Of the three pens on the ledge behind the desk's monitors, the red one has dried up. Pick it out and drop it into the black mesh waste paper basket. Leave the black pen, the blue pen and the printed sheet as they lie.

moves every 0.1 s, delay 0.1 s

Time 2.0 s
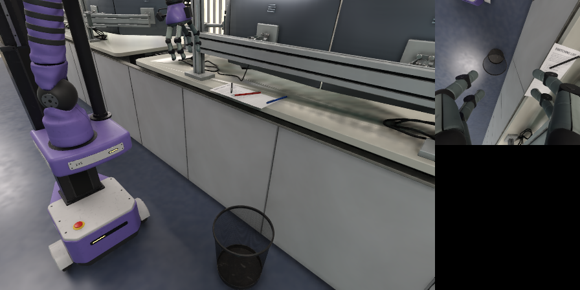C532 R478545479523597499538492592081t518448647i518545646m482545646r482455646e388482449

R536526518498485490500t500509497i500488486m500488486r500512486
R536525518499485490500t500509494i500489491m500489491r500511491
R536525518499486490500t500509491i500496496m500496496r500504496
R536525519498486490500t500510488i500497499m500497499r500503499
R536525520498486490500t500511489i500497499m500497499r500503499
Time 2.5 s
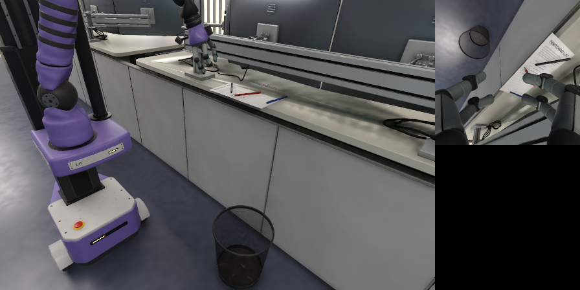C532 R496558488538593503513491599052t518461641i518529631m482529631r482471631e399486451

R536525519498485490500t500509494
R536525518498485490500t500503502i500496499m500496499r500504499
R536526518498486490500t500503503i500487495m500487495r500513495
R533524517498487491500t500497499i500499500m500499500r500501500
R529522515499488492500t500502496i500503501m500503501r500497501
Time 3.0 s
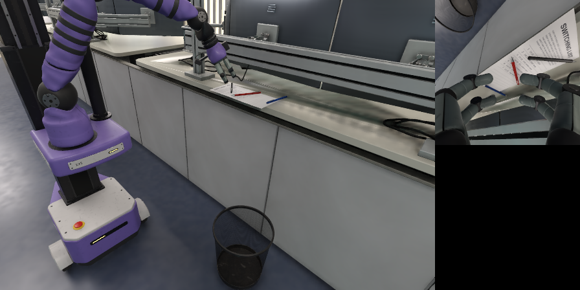C532 R516573499551585512484495599035t518472634i518523629m482523629r482477629e415493454

R524519513499490493500
R520516510499492494500t500502499
R515513508
R511509505500499498500
R506505503
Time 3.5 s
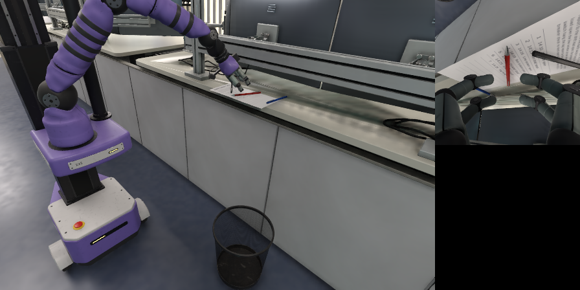C532 R529583506557580519468500595036t518474630i518526630m482526630r482474630e426501456

hold
hold
hold
hold
hold
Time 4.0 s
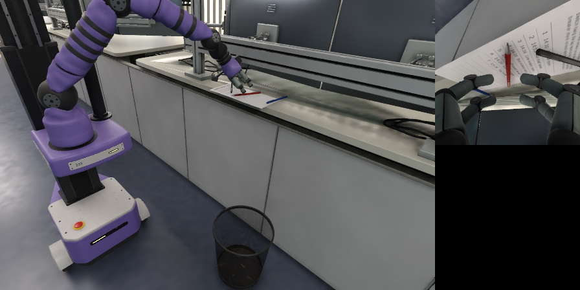C532 R531584506558579519468500595036t518474630i518526630m482526630r482474630e427502457

hold
R498499505
R497499508
hold
hold
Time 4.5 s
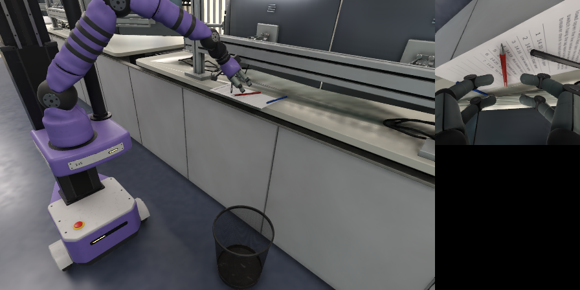C532 R530584509558579520467500595036t518474630i518526630m482526630r482474630e427502458

R501500497
R501500497
R501500497t500503500i500498500m500498500r500502500
R504503497t500504499i500496499m500496499r500504499
R507507497t500504500i500498500m500498500r500502500
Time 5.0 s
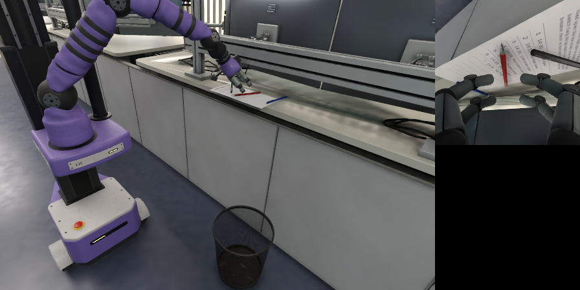C532 R530584508558579519468500595036t518474630i518526630m482526630r482474630e427502458

R508509498t500501500i500498500m500498500r500502500
R507508499501500500500t500505498i500491497m500491497r500509497
R506508500t500500501i500498501m500498501r500502501
R503506501t500503501i500498501m500498501r500502501
R500504501t500505499i500492498m500492498r500508498
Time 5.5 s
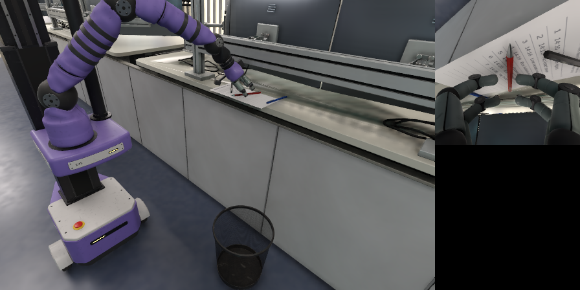C532 R534589507558579520468499595023t518480629i518519629m482519629r482481629e431506458

R500503500t500501500i500499501m500499501r500501501
Rt500502498i500495498m500495498r500505498
Rt500498501i500504502m500504502r500496502
hold
hold
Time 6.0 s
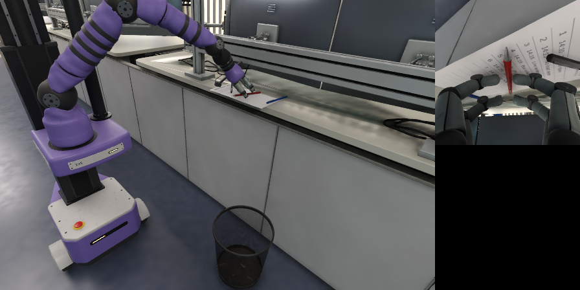C532 R534590507558579520468499595017t518482629i518515629m482515629r482485629e431506458

hold
hold
R500500499
R501500497
R501500497
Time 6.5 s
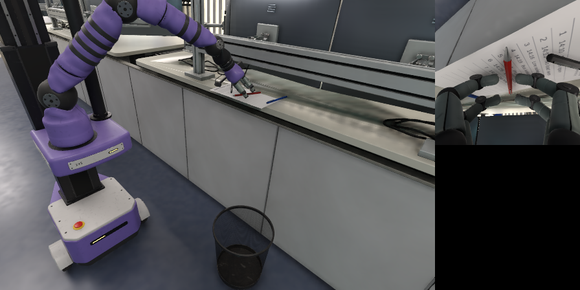C532 R534590507558579520468499595022t518481630i518519631m482519631r482481631e431506458

R500500498
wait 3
R500499500
R500498500t500504500i500497500m500497500r500503500
Rt500506500i500495500m500495500r500505500
Ri500495500m500495500r500505500
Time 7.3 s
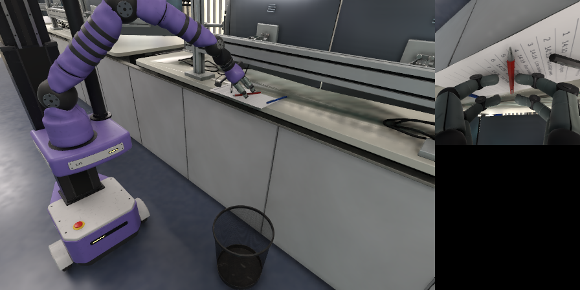C532 R534590506558579520468499595021t518482630i518519631m482518631r482482631e431506457

Rt500504500i500495500m500495500r500505500
Ri500495500m500495500r500505500
Rt500502500i500495500m500495500r500505500
Rt500503500i500495500m500495500r500505500
Rt500501500i500499500m500495500r500505500
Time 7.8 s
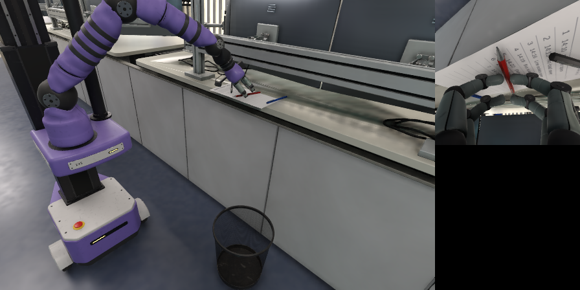C532 R534589506558579520468499595007t518488630i518511631m482511631r482489631e431506457

Rt500499500m500495500r500505500
Rt500501498i500496497m500498498r500502498
Rt500504498i500493496m500496496r500504496
Rt500506497i500491495m500494495r500506495
R500499500
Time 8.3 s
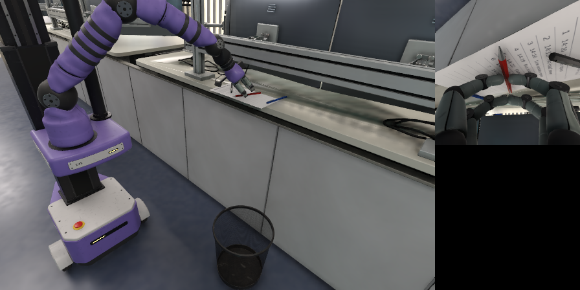C532 R534589506558579520468499595005t518489630i518509630m482507630r482493630e431506457

R500496499i500491496m500493497r500507497
R498493498
R496489496
R493486494t500506497
R488483488t500505498i500493496m500495497r500505497
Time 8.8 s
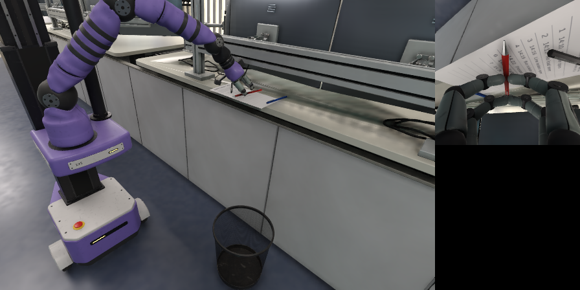C532 R533586505558579520468499595003t518489630i518509631m482506630r482494630e429504455

R483482483t500503498i500495497m500497498r500503498
R481483481i500496498m500498499r500502499
R482486483t500502498
R489492490
hold
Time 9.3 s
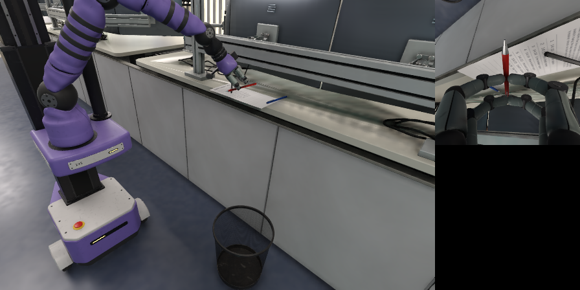C532 R525578497558579520468499595003t518489630i518509631m482506630r482494630e420496450

R500500500
hold
R499499498
R496498491500501499500
R491497481501503497500
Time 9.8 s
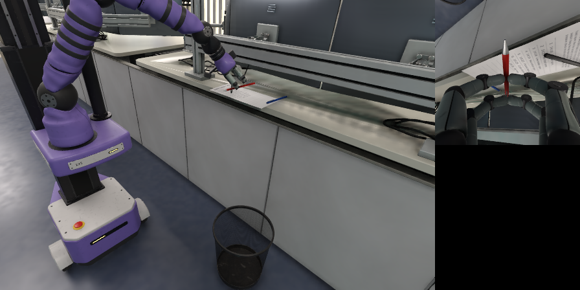C532 R524577496558579520468499595003t518489630i518509631m482506630r482494630e419496449

R487498470501504495500
R484501462501505494500
R483510455501506495500
R484519454501507496500
R487528456501507497500
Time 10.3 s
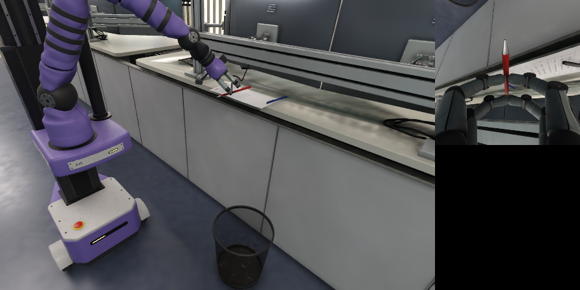C532 R517579475567573516477500597003t518489630i518509631m482506630r482494630e407489445

R490535461500507498500
R494542465500507500500
R498544470499506502500e525514508
R501547471499506503500e531518505
R502549474499505503500
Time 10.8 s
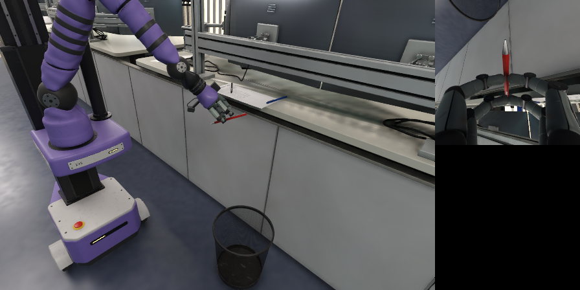C532 R514598457569572508488500599003t518489630i518509631m482506630r482494630e414492450

R503550478500505502500
R504550479500505502500
R505550481499504503500
R506550481499504503500
R508551482500504503500
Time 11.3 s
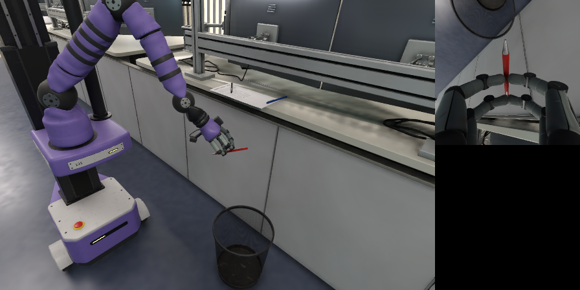C532 R516629443565576501498500600003t518489630i518509631m482506630r482494630e437511452

R508551482500504503500
R508551483500504503500
R509551483500504502500t500503499i500495497m500496498r500504498
R509551483500504502500t500504498i500494496
R510551483500504502500i500493496m500495497r500505497
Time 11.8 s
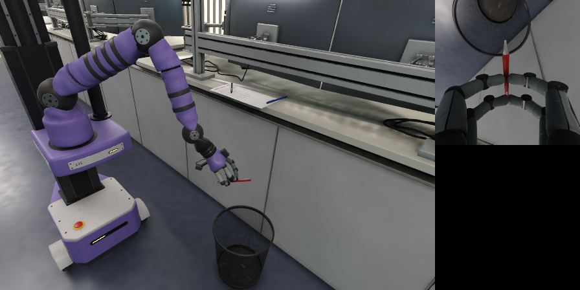C532 R520655434561579497505500600003t518489630i518509631m482506630r482494630e450530450

R510551483500503501500t500505497i500492495m500494496r500506496
R510550483500503501500i500491495m500493496r500507496
R509544484500503501500
R508538486500503501500
R507529489
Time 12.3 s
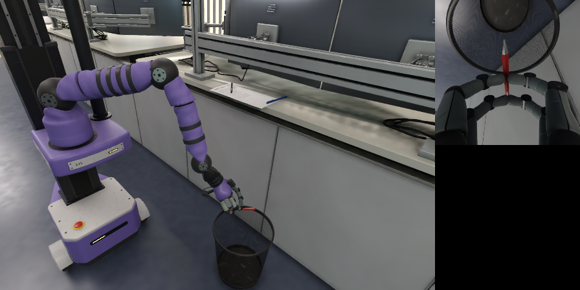C532 R526682425558581493511500599003t518489630i518508631m482506629r482494629e459556445

R505521492500501500500
R502511496i500493495m500495497r500505497
R500503498t500503498i500495497m500497498r500503498
Rt500502499i500496498m500498499r500502499
hold
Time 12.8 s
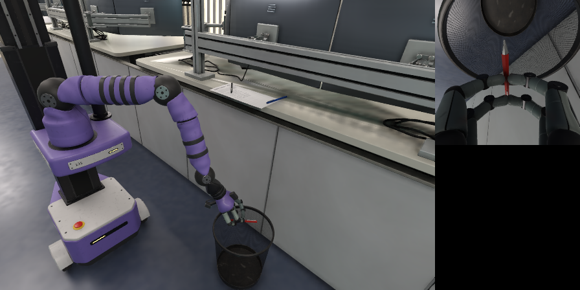C532 R528692421557581492513500599003t518489631i518508631m482506630r482494629e461566442

Ri500497498m500498499r500502499
Rt500501500i500499500m500499500r500501500
Rt500499500i500501500m500501500r500499500
Rt500498500i500502500
Rt500497500i500503500m500502500r500498500
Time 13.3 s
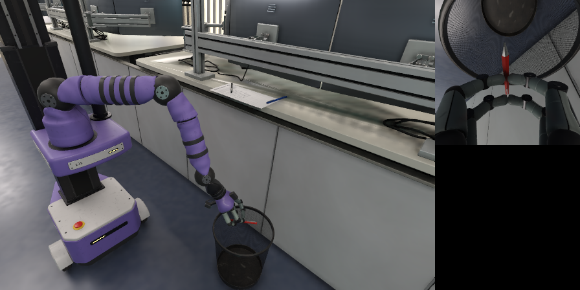C532 R528692421557581492513500599004t518489631i518509631m482507630r482493630e461566442

Rt500494500i500507500m500508500r500492500
Rt500497500
hold
hold
hold
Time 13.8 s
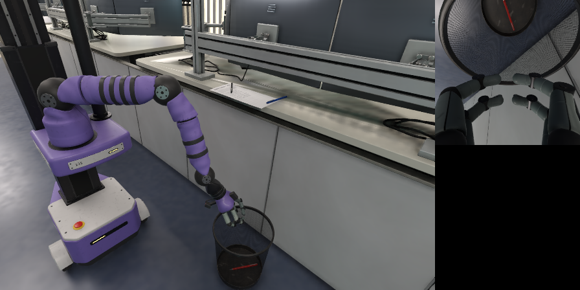C532 R528692421557581492513500599016t518484631i518516631m482515630r482485630e461566442

R500498500t500499500i500502500m500502501r500498501
R497491500t500493500i500507500m500508501r500492501
R494481501t500488500i500512499m500513500r500487500
R491470502
R488462502i500506500
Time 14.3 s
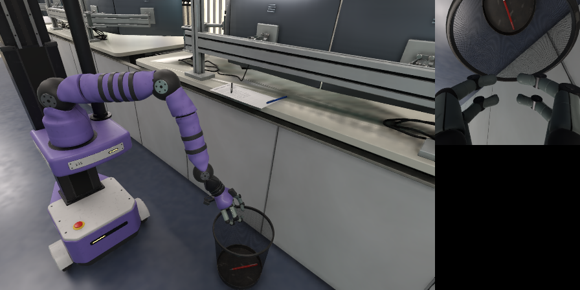C532 R526685422558581492513500599036t518474631i518526630m482526630r482474630e460558443

R487459502r500498500
R488461502
R490469502500500500500
R493477502
R496488501
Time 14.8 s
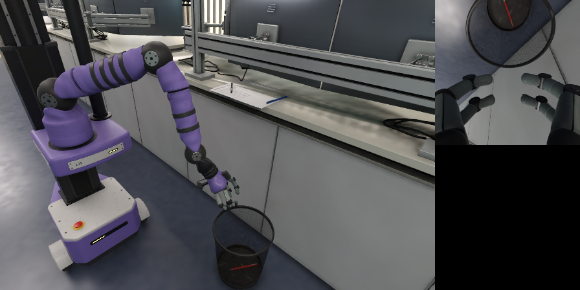C532 R520667422558581492513500599040t518472631i518528631m482528630r482472630e455541445

R499496500
hold
hold
hold
hold
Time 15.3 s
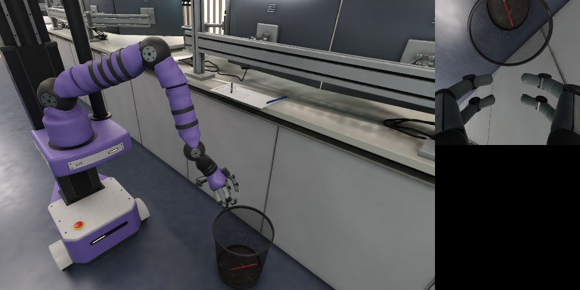C532 R520665423558581492513500599040t518472631i518528631m482528630r482472630e454538445

hold
hold
hold
hold
hold
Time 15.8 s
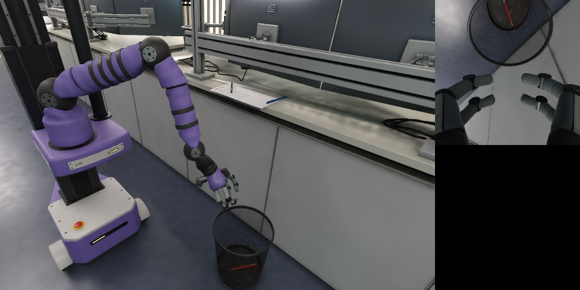C532 R520665423558581492513500599040t518472631i518528631m482528630r482472630e454538445

done
